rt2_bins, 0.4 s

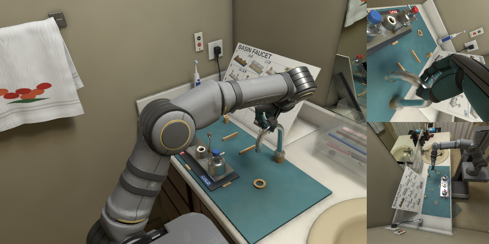R 165 -496 173, 0 -24 -97, 100 0 0, 14, tips 13 27 105, 20 54 105, 6 54 105. Base. Camera -302 -14 630, 77 -35 -54, -47 -87 -11

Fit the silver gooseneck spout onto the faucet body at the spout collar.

0 129 128 149 128 128 128 255 130 140 121 126 121 126 128 121 125 128 128 128
